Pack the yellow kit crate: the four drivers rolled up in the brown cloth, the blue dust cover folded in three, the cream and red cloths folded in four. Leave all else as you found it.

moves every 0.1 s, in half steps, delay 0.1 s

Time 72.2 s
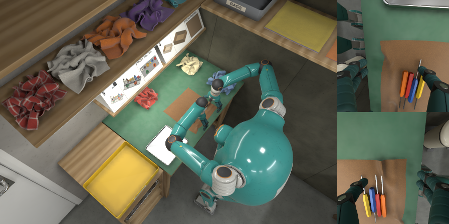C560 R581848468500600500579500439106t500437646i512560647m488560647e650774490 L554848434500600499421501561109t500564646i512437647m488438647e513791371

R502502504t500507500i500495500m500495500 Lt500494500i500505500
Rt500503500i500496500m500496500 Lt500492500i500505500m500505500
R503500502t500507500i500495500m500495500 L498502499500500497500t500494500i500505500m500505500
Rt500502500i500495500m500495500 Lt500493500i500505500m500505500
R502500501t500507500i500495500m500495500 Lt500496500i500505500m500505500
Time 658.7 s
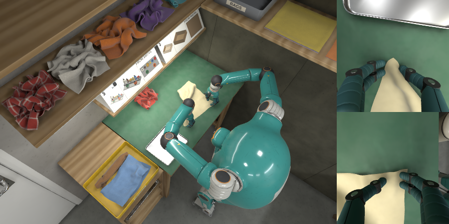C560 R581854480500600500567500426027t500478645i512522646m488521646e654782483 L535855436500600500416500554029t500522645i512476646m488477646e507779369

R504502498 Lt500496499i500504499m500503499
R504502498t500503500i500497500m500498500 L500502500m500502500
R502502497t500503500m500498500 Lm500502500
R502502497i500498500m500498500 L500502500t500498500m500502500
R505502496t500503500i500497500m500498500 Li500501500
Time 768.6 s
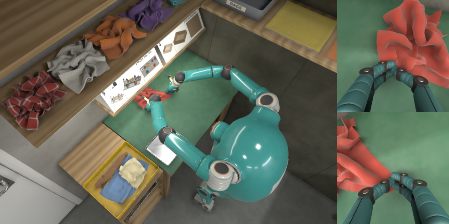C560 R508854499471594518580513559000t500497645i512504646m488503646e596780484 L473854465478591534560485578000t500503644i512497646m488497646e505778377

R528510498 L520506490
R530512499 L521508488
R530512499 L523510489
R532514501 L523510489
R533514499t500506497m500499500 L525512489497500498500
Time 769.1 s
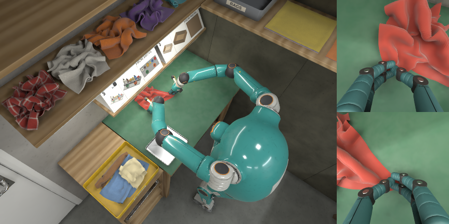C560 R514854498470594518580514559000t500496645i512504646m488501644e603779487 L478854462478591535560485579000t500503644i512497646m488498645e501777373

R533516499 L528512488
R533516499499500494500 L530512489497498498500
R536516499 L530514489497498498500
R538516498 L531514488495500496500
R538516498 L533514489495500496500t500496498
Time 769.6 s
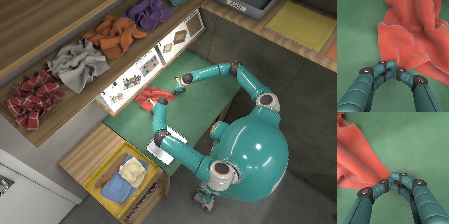C560 R521855498471594518580513559000t500495645i512503646m488498643e608778490 L483855460478592533559485580000t500504644i512497646m488498644e499775371

R537518500499500494500 L533514489
R536518499 L534514487498498496500
R538518498 L534514487
R540518499499500494500 L535514489497500498500
R540520499 L535514489
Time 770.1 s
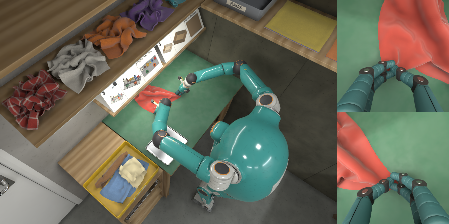C560 R527855497471594517580513559000t500495645i512503646m488498643e614778492 L489855457479592532557485581000t500504644i512497646m488499644e498774369

R540520499 L535514489495500496500
R541520498 L534514487
R537520500500500493500 L530514489497500498500
R533520499 L526514491
L519514494
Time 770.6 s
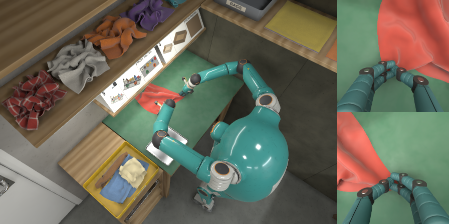C560 R533855496472594517580513559000t500495645i512503646m488498643e620777493 L495855455479593531557486581000t500504644i512497646m488499644e497773369

R519520501499500494500 L514514495
hold
hold
hold
R516510502 L510506497
R516500502499502494500 L510496497497500498500
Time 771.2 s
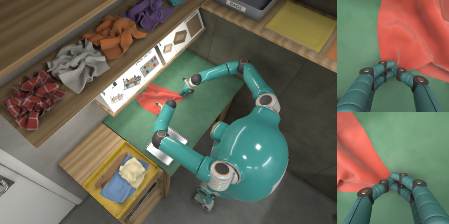C560 R534855496472595517580513559000t500495645i512503646m488498643e621776494 L496855455479593531557486581000t500504644i512497646m488499644e497773369

R513488502498504496500t500504498i500500499m500504502 L507484497497496498500t500499500i500500499m500499501
R506478502498508496500t500499499i500503500m500507502 L501474498500490497500t500503501i500496501m500496501
R500478500497516498500t500492501i500508501m500510502 L499476502499480494500t500509501i500491501m500492501
R498488499492524497500t500494501i500505501m500507501 L500488500497470490500t500507501i500494501m500494501
R500494500491528496500t500491501i500507501m500509501 L502494501495468489500t500509501i500492501m500492501
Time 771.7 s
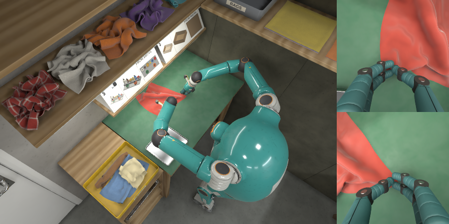C560 R536850496476596517585512551000t500492645i512508646m488507646e621774494 L497850454480594527547485587000t500508645i512493646m488493646e496770369

R500494500492528494500t500495500m500504500 L502494501497468490500t500504500i500496500m500496500
R498492499492526494500t500495500i500505500m500505500 L502494501497468490500t500505500i500495500m500495500
R498492499491526496500t500496500i500504500 L503492500497466490500m500496500
R498494499491528496500i500504500m500504500 L502492501497466490500t500504500i500496500m500496500
R500494500491528496500t500496500i500504500m500504500 L502494501497468490500t500504500i500496500m500496500
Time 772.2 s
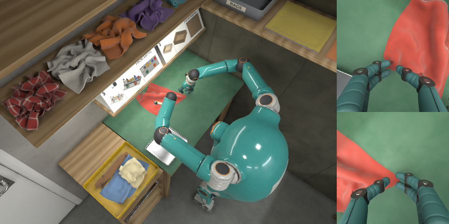C560 R536847496484598514596512526013t500484645i512514646m488514646e618773493 L498847454481597518516485598012t500516645i512486647m488486647e499769372

R500494500492528497500 L502494501497468490500
R500494500492526497500t500497500i500503500m500503500 L502494501495468489500t500503500i500497500m500497500
R498496499491526496500 L502496501495468489500
R498496499491528496500t500498500i500503500m500503500 L500496500497468490500t500502500i500497500m500497500
R497496500494528495500t500498500i500502500 L500496500499468492500i500498500
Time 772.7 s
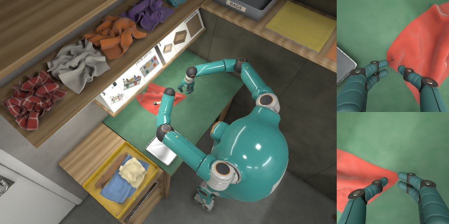C560 R536845496490599509599510499021t500480646i512518647m488518646e615773493 L498844454486599510484488598021t500520645i512482647m488482647e502769376

R500496500495528494500t500497500i500502500m500503500 L499496502499468492500t500502500i500497500m500497500
R500498500495528496500t500498500 L502498501496466492500
R498498499495528496500t500498500i500502500m500502500 L502498501496466492500t500503500i500498500m500498500
R497498500494530495500i500502500 L500498503496468492500t500502500
R497498500494530495500t500498500i500503500m500502500 L499498502497468493500t500502500i500498500m500498500
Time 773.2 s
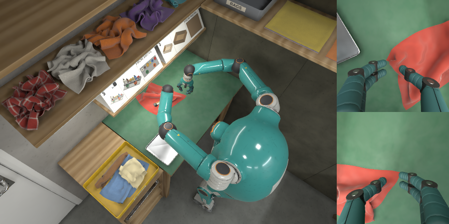C560 R535843496496600506596506472027t500477646i512521647m488522646e612773492 L498843455491600504454492588027t500523645i512478647m488478647e505770379

R497498500495528496500i500502500 L499498502497468493500
R497498500496528495500t500498500i500502500m500502500 L497498500497466490500t500502500i500498500m500498500
R497498500496528495500t500498500 L499498502497466490500
R497500500495528496500t500498500i500502500m500502500 L499500502497468493500t500502500i500498500m500498500
R499500502495524496500 L499500502498476496500
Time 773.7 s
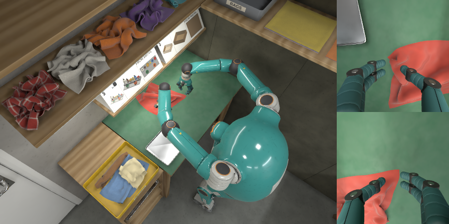C560 R535842496501600502585500447032t500475646i512524647m488524646e608774491 L498842455498600500428499570031t500525645i512476647m488476647e508770382

R499500502497516498500 L502502501498482496500
R500500500498508499500
R500502500
L498500499500500500500
hold
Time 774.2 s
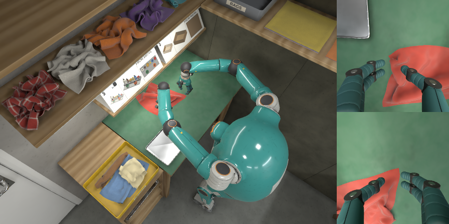C560 R534842496502600500579498438034t500474646i512525647m488525647e606774490 L498842455500600499421501562034t500526645i512475647m488475647e510771383

hold
hold
R485520497500490503500 L505520476496500495500
R472540495500480503500 L510538455493500490500
R476554495500482503500 L509556464495498489500
R488552499500488503500 L505556486497498493500
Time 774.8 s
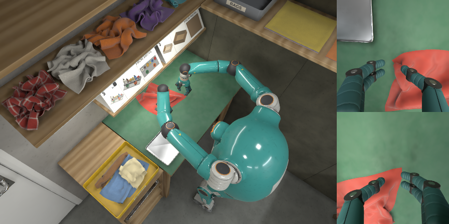C560 R531847495501600500583499444034t500474646i512525647m488525647e604776488 L499846450504600496421506561034t500526645i512475647m488475647e507773380

R498536499 L504538498
hold
R500500500 L500500500
hold
hold
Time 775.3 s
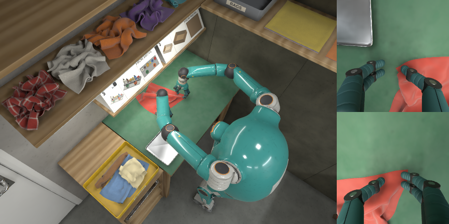C560 R530854495500600500586500449034t500474646i512525647m488525647e602780487 L500853448507600495421509561034t500526645i512475647m488475647e508777380

hold
L500502500
L500504500
hold
L500504500
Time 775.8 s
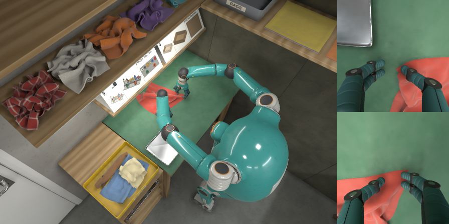C560 R530854495500600500586500449034t500474646i512525647m488525647e602780487 L500854448507600495421509561034t500526645i512475647m488475647e508778380

L500506500
L500506500
L501506498
hold
Lt500501501
hold
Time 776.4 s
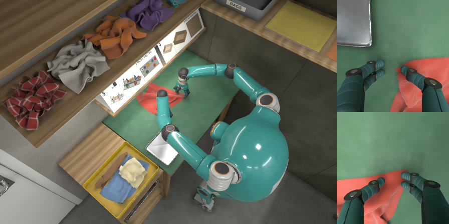C560 R530854495500600500586500449034t500474646i512525647m488525647e602780487 L500854449507600495421508561033t500525645i512475647m488475647e508778380

hold
Lt500502501
R499502502
L501504498
R500502500
R500504500
Lt500502501
R500504500t500502500i500498500m500499500
R503504500t500506498i500496499m500496499
R504504498 L500504500
R504504498i500496499m500496499
R504502498t500503500 Lt500503501
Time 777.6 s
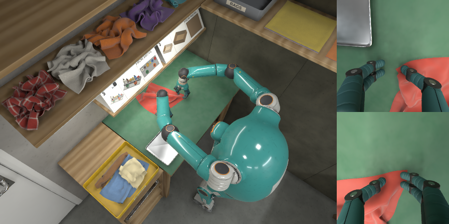C560 R530855495500600500586500449029t500478644i512523646m488523646e602780487 L500854449507600495421508561033t500526646i512475647m488475647e508778380

R504502498t500502500i500497500m500498500
Rt500502500m500498500
R504502498t500502500i500498500m500498500 Lt500503500
R504504498t500502500i500498500
R504504498t500502500i500498500m500498500
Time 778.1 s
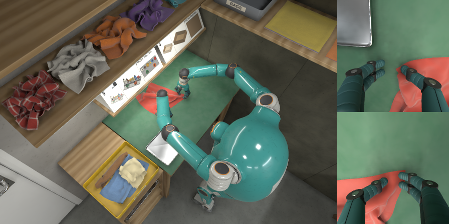C560 R531855494500600500586500449022t500481644i512519645m488519645e604780488 L500854449507600495421508561033t500526646i512475647m488475647e508778380

R504504498
R505504496t500503499 Lt500503501
Ri500499500m500499500
hold
R503504500t500502500
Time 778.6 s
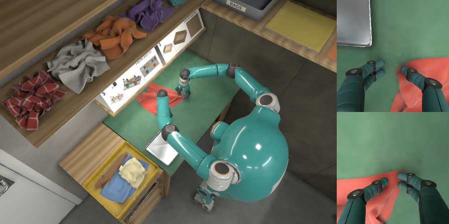C560 R532855494500600500586500449018t500482644i512517645m488517645e605780488 L500854449507600495421508561034t500526645i512475647m488475647e508778380

Rt500502500 Lt500503501
hold
Rt500505499i500497500m500497500
R500502500t500509497i500494499m500494499
R499498502t500509497
R498496503t500507498i500494499m500494499
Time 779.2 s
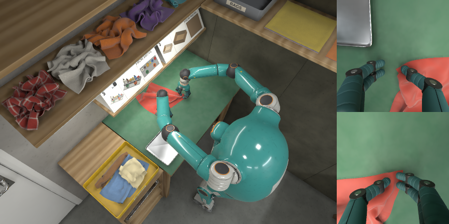C560 R532855493500600500586500449008t500488643i512513645m488513645e605780488 L500854448507600495421508561034t500526645i512475647m488475647e508778380

R496494502t500503499i500498499m500497499
R495494504t500495502i500503501m500503501
R495496504t500486504i500511502m500511502
R494500505t500484504i500513503m500513503 Lt500503502
R491502506t500487503i500511502m500511502
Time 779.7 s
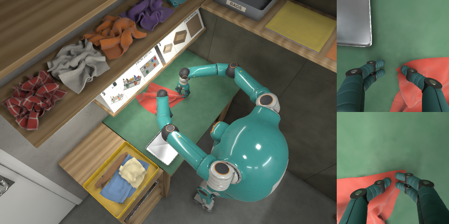C560 R531853494500600500586500449013t500485644i512515645m488515645e604780488 L500854449507600495421508561034t500526645i512475647m488475647e508778380

R489500505t500491501i500508501m500508501
R492502504t500494500i500506500m500506500 L500506500t500504501
R495506504t500496500
R498508503
L501504498
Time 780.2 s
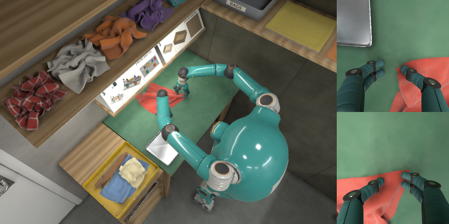C560 R529854495500600500586500449037t500472645i512526646m488526646e602780487 L500854449507600495421508561033t500526646i512475647m488475647e508778380

hold
Lt500504500
Rm500501500
hold
Rt500499500i500501500
R500504500m500501501
R500506500i500501501 L500504500t500503501
R500508500m500501501
Ri500501501
L499506502
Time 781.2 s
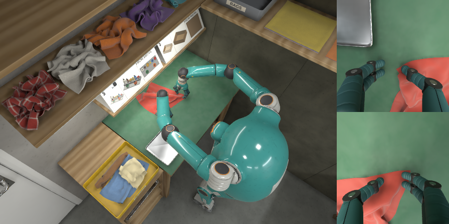C560 R529854495500600500586500449038t500472645i512527647m488527647e601780486 L500854448507600495421508561035t500527645i512475647m488475647e508778380

Ri500500501 Lt500502501
R503510500t500505499i500496499m500496499
R503508500t500510497i500492498m500492498
R504508498t500514496i500490497m500490497 L500504500
R503506500i500491498m500491498
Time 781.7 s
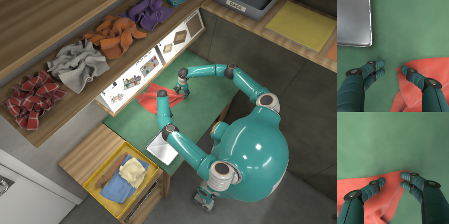C560 R530855495501600500586499449029t500478644i512524646m488523646e602780487 L500854448506600495421508560034t500526645i512475647m488475647e508778380

R502504501t500507498i500491498m500492498
R502504501t500505499i500492499m500493499
R503504500t500504500
R502504497t500504500i500495500m500495500 L500502500
R502506497t500503500i500495500m500495500
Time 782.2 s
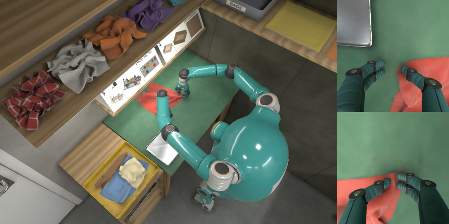C560 R531855495500600500586500449009t500488641i512514644m488514644e603781487 L500854448507600495421508561034t500526646i512475647m488475647e508778380

R501506498t500503500i500495500m500495500 L500504500
R501506498t500503499i500495499
R502508497t500504499i500495499m500495499
R501508498i500495499m500495499 L500506500
Rt500503500
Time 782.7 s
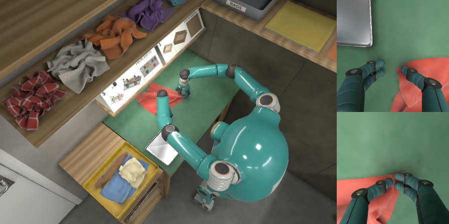C560 R532855494500600500586500449000t500492641i512510644m488510644e604780488 L500854448507600495421508561034t500527646i512475647m488475647e508778380

Rt500501500i500497500m500497500 Lt500502500
Rt500500501i500498501m500498501
Rt500497502i500501501m500500501
R499504502t500496502i500501501m500501501
R499502502t500498502m500500501
Rt500500501i500500501
Ri500499500m500499500 L500504500
Rt500501500i500498500m500498500 Lt500502501
hold
